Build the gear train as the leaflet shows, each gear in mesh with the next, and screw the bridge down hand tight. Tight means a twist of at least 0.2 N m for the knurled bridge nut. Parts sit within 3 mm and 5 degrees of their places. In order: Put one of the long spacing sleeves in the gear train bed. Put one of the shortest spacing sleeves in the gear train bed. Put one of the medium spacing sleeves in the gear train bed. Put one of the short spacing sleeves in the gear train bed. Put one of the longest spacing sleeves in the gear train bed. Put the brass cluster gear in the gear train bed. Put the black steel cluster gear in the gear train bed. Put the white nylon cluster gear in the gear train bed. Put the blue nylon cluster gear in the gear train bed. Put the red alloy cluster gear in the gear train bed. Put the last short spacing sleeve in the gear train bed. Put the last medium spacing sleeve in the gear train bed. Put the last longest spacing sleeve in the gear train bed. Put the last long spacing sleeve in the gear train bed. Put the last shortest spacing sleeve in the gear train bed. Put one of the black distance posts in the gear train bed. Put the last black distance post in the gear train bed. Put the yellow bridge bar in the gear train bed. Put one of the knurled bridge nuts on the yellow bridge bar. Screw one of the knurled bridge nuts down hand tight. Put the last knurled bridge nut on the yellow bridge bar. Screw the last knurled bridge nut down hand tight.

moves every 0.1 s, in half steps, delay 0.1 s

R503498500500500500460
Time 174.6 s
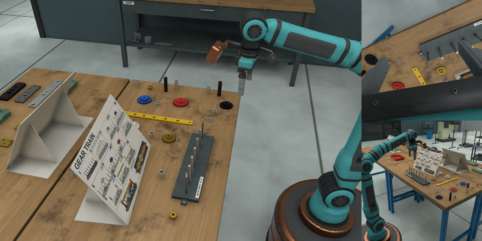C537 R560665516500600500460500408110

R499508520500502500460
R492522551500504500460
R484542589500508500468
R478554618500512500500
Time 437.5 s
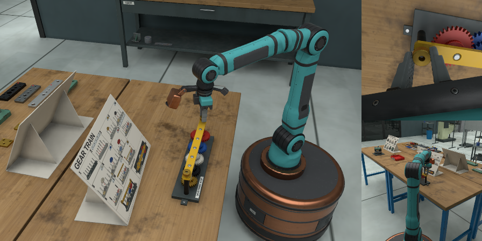C537 R523717534500600499495499400026

R501498501500636500500
R501498501500638500500
R501498501500638500500
R501498501500638500500
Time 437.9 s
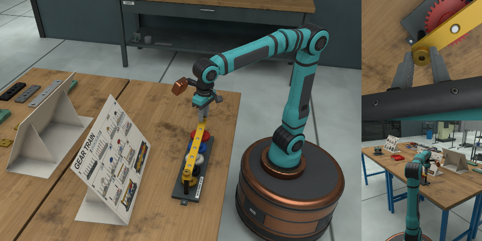C537 R523717534500600499424499435026

R501498501500636500500
R501498501500636500500
R501498501500638500500
R503498503500638500500
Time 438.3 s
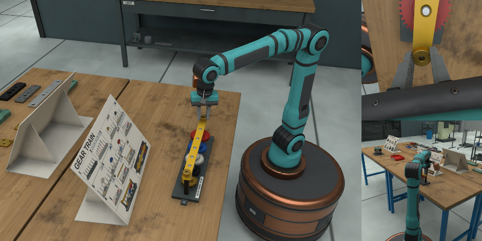C537 R523717534499600500401499511026

R503498503500630500500
R503498503500592500500
R503498503500548500500
hold
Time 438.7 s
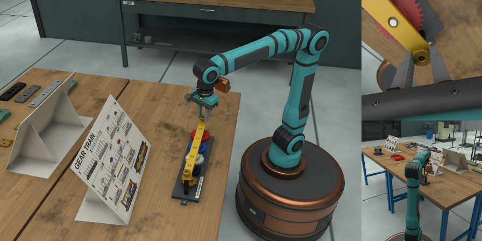C537 R523717534499600500431499572026

hold
hold
R501498501500454500515
R501498501500408500510
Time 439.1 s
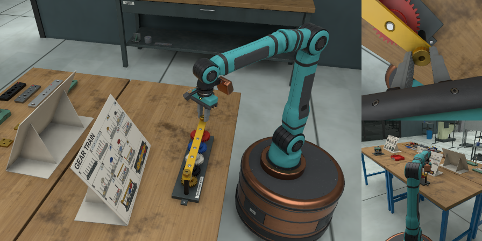C537 R523717534499600500433499574026

R501498501500370500500
R504496502500362500500
R504496502500362500500
R504496502500362500500
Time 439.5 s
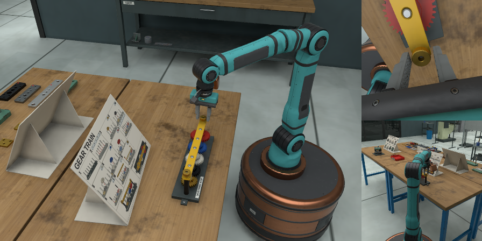C537 R523717534500600500401500511036

R503498500499362501500
R501498501499362501500
R501498501499362501500
R503496503500364503500
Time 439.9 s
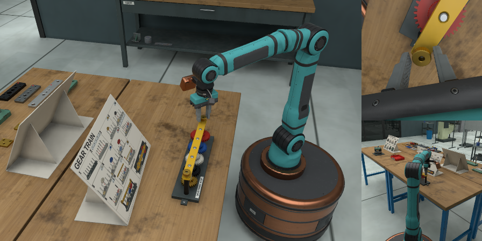C537 R523717534501600499424500434036

R504498502499364501500
R504496502499362501500
R503498503500362500500
R501498501500362500500
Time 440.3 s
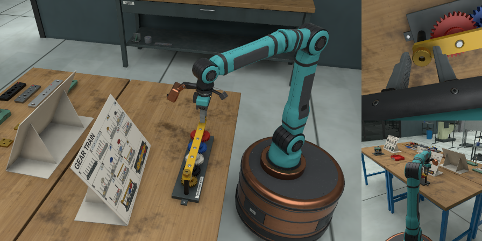C537 R523717534501600500497500400036

R501498501500364500500
R501496501499362501500
R503496503499362501500
R503496503499362499500
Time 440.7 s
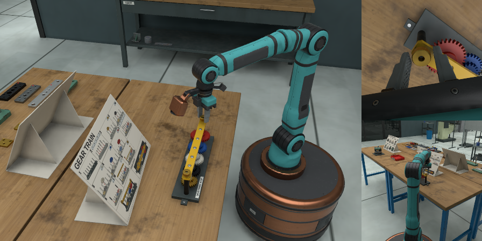C537 R523717534500600500571500430036

R503498503499364499500
R501498501499364499500
R501498501500362500500
R501496501500362500500
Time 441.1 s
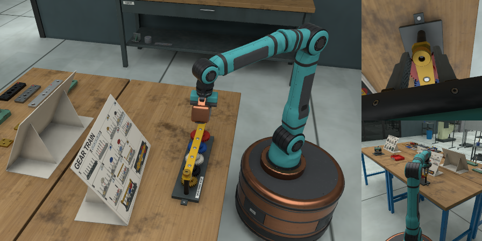C537 R523717534500600500600500504036

R501498501500362500500
R501498501500364500500
R503498503500362500500
R501496501500362500500
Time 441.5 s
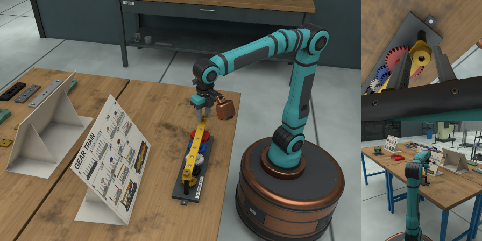C537 R523717534500600500565500576036

R501496501501362499500
R501498501501370499500
R503498500501408499500
hold
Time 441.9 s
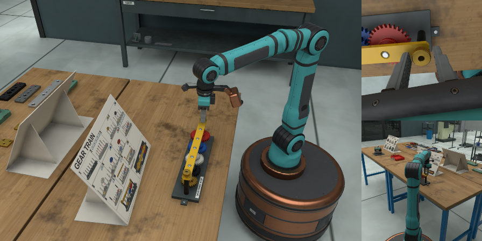C537 R523717534500600500490500600036

hold
hold
hold
R503498503500500500480
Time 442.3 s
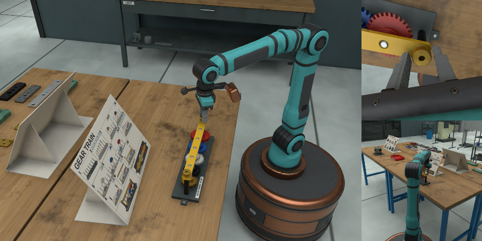C537 R523717534500600501479499598036

hold
hold
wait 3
R501498501500546500500
R501498501500592500500
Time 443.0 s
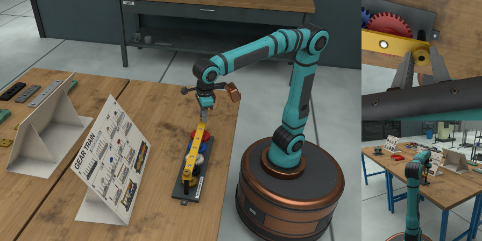C537 R523717534500600500479500598026

R501498501501628501500
R501498501501636501500
R503498503501638501500
R503498503499638501500
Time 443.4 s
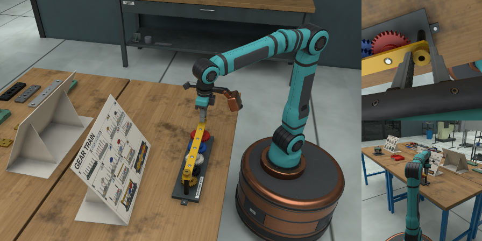C537 R523717534500600501549499587026

R503498503499638501500
R503498503500638500500
R503498503500638500500
R503498503500638500500
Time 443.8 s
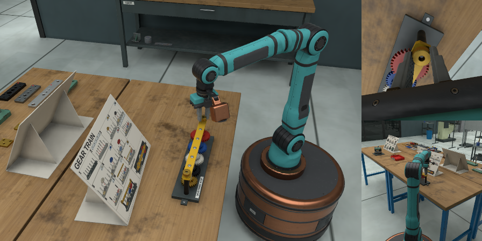C537 R523717534501600501597499523026

R503498503501638501500
R503498503501638501500
R504498502501638501500
R504498502501636501500
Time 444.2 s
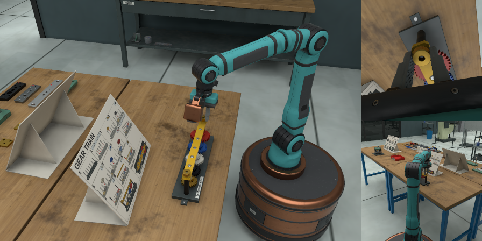C537 R523717534501600500583499444026

R504498502501636501500
R503498503500636500500
R503498503500638500500
R503498503500638500500
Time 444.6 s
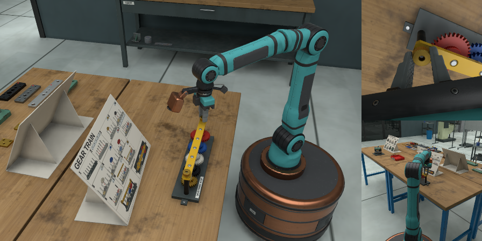C537 R523717534501600499516499401026

R504498502500638500500
R503498500501638499500
R503498500501638499500
R503498500501638499500
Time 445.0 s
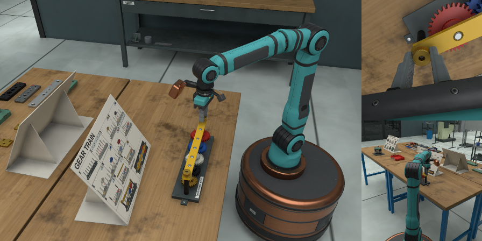C537 R523717534500600499438499421026

R501498501501638499500
R501498501501638499500
R501498501500638500500
R501498501500638500500
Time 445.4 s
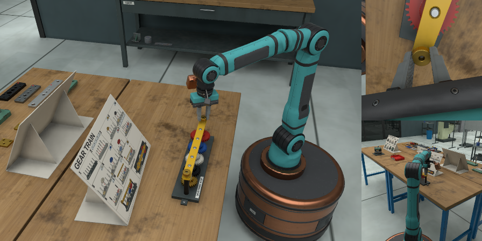C537 R523717534499600500400499492026

R501498501500638500500
R501498501500630500500
R501498501500592500500
hold
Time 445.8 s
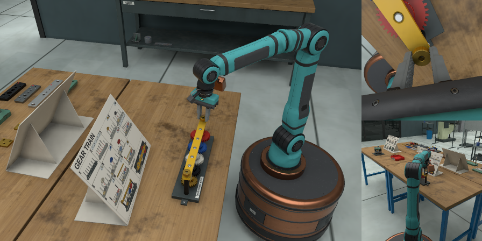C537 R523717534499600500425499566026

hold
hold
hold
R501498501500454500515
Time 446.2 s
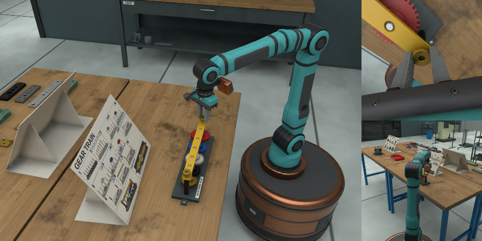C537 R523717534499600500433499574026

R501498501500408500510
R501498501500372500500
R504496502500364500500
R504496502500362500500
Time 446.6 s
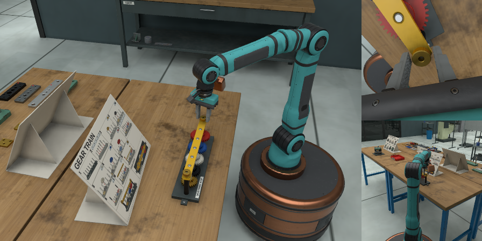C537 R523717534500600500405500532036

R504496502500362500500
R503498500500362500500
R501498501499362501500
R501498501499362501500
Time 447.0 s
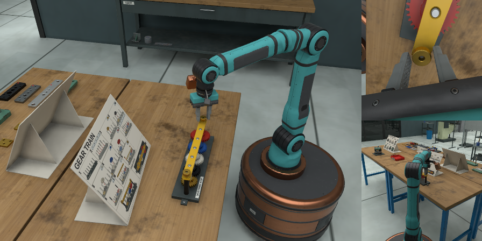C537 R523717534500600500412500452036

R503496503499362501500
R504496502500362500500
R504498502500362500500
R503498503499364501500
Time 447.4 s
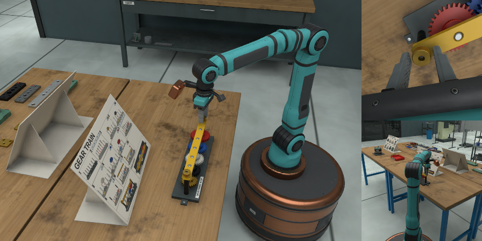C537 R523717534501600500476500403036

R503498503499364501500
R503496503499364501500
R501496501500362500500
R501498501499362499500
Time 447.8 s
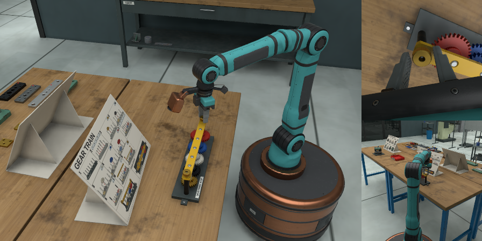C537 R523717534500600500554500416036

R501498501499362499500
R503498503499362499500
R503496503500362500500
R501496501500362500500
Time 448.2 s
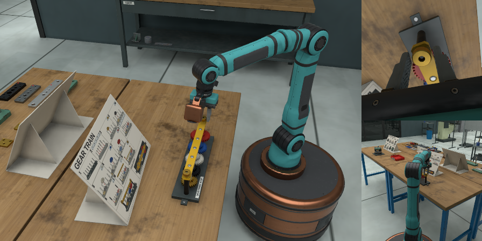C537 R523717534501600500599500483036

R501498501500364500500
R501498501500364500500
R501498501500364500500
R501496501500362500500
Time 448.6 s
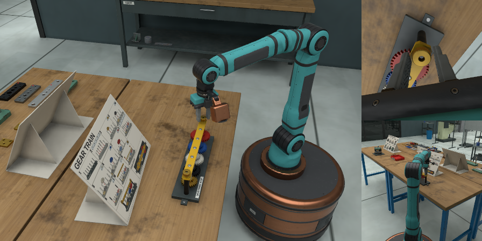C537 R523717534500600501580500561036

R501498501501362499500
R501498501501362499500
R501498501501370499500
R503496500500408500500
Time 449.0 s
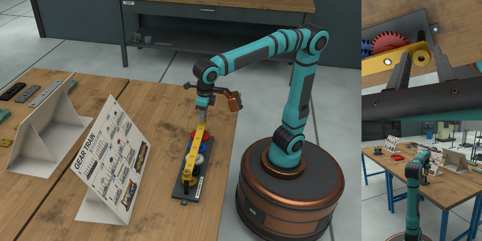C537 R523717534499600501510500600036

R503496500500452500500
hold
hold
R503498503
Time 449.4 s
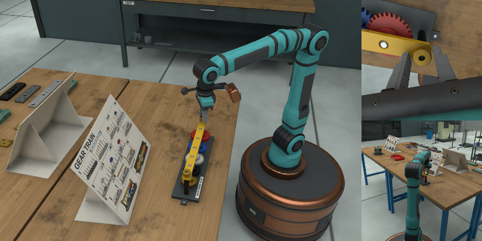C537 R523717534500600500479500598036

R503498503500502500480
hold
hold
hold
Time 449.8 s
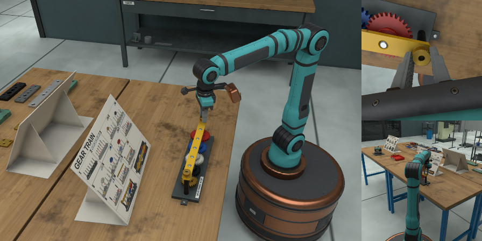C537 R523717534500600500479500598026

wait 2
R501498501500546500500
R501498501500592500500
R501498501500628500500
R501498501500636500500
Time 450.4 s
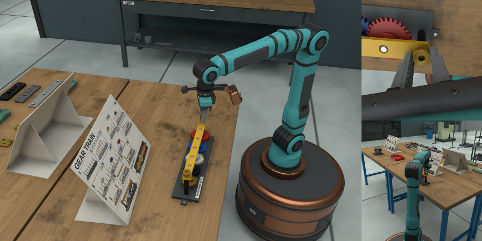C537 R523717534500600501511500599026

R501498501500636500500
R503498503500638500500
R503498503500638500500
R503498503500638500500
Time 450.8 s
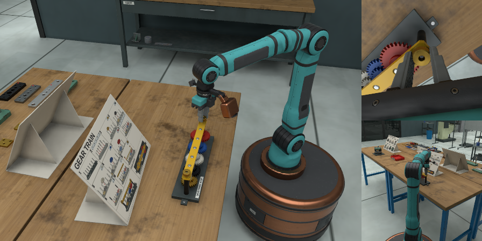C537 R523717534500600501580500560026

R503498503500636500500
R503498503500636500500
R503498503500638500500
R503498503500638500500
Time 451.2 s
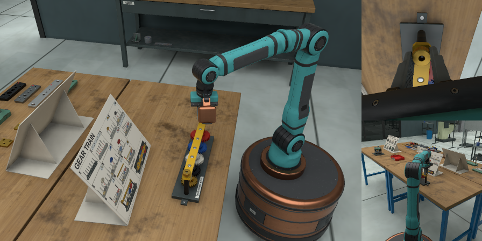C537 R523717534501600500598499483026

R503498503500638500500
R503498503500638500500
R504498502500638500500
R504498502500638500500
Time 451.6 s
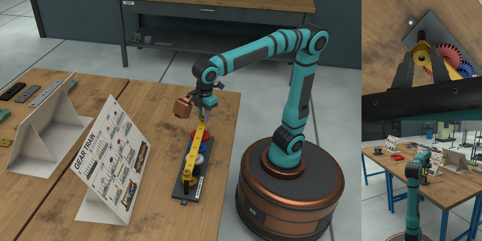C537 R523717534501600500554499416026

R504498502500636500500
R504498502500636500500
R504498502500636500500
R504498502500638500500
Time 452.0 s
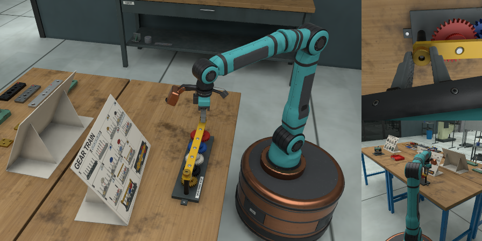C537 R523717534500600499475499403026

R504498502500638500500
R503498500500638500500
R503498500500638500500
R503498500500638500500
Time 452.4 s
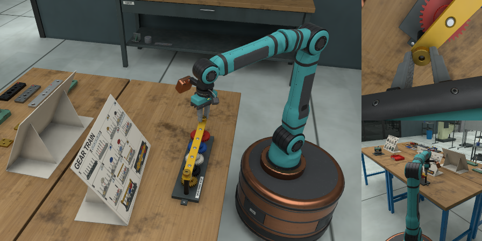C537 R523717534500600499412499452026

R503498500500638500500
R501498501500636500500
R501498501500636500500
R501498501500630500500
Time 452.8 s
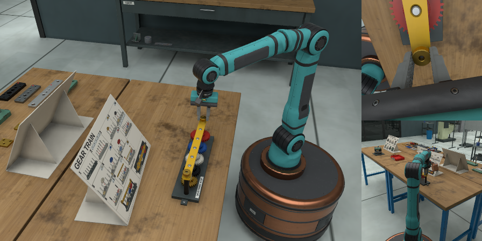C537 R523717534499600500405499532026

R501498501500592500500
R501498501500548500500
hold
hold
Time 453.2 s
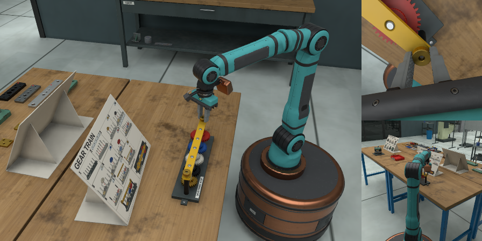C537 R523717534499600500433500574026

hold
R501498501500458500514
R501498501500416500510
R503498500500380500500
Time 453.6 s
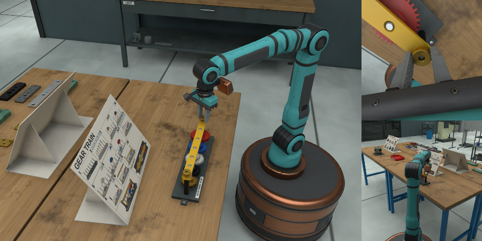C537 R523718534500600500425500566040

R504496502500372500500
R504496502500372500500
R503496503500372500500
R501498501499374501500
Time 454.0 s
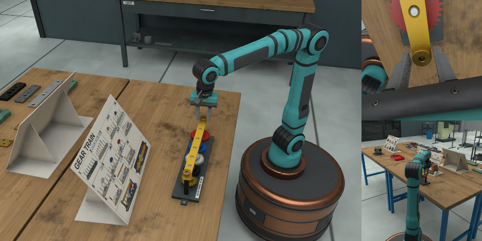C537 R523717534500600500400500497036

R501498501499372501500
R503498500499374501500
R504496502499372501500
R504496502499374501500
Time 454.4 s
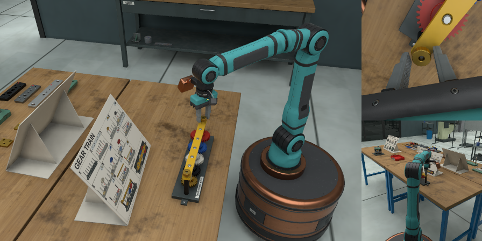C537 R523718534501600499429500429036

R503496503499372501500
R501498501501374501500
R501498501500372500500
R501498501500374500500
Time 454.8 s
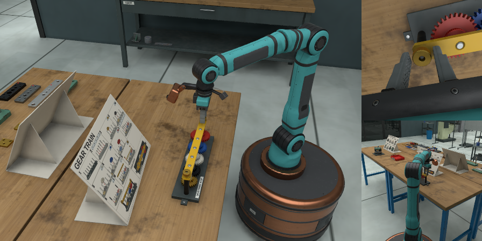C537 R523718534501600500498500400036

R503496503497372500500
R503496503499374501500
R503498503499372501500
R501498501500372500500
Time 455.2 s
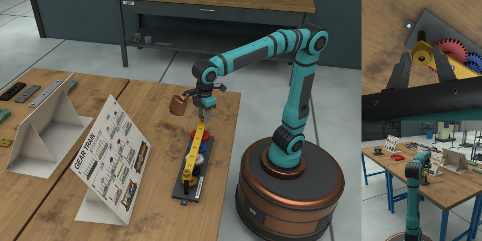C537 R523717534500600500567500426036

R501498501499372499500
R501498501499374499500
R503498503500380500500
R503496503500416500500
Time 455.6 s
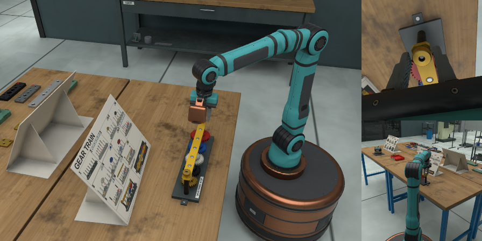C537 R523718534501600500600499493036

R503496500500456500500
hold
hold
hold
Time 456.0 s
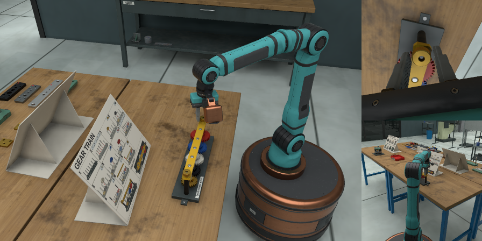C537 R523718534500600501598500521036

R503498503500500500480
hold
hold
hold
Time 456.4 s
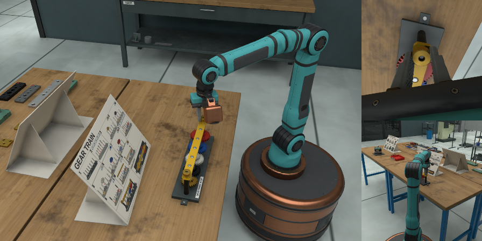C537 R523718534500600501598500521026

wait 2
R503498503500542500500
R503498503500584500500
R503498503500616500500
R503498503500624500500
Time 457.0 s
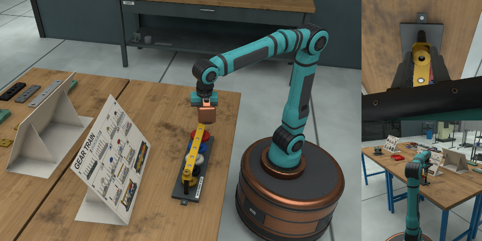C537 R523718534501600500599500484026

R503498503500624500500
R503498503500626500500
R504498502500626500500
R504498502500626500500
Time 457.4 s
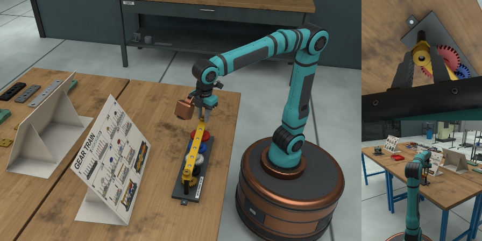C537 R523718534501600500562499422026

R504498502500624500500
R504498502500624500500
R504498502500624500500
R504498502500626500500
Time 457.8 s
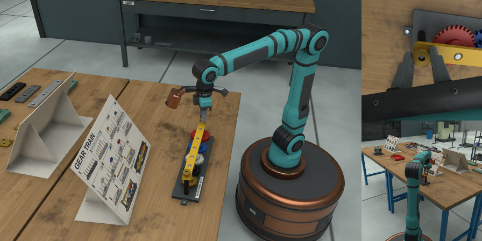C537 R523718534500600499493499400026

R504498502500626500500
R504498502500624500500
R503498500500618500500
R503498500500612500500
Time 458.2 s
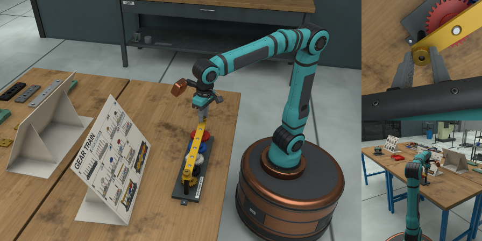C537 R523718534500600499428499430026

R503498500500608500500
R503498500500608500500
R503498500500608500500
R501498501500602500500
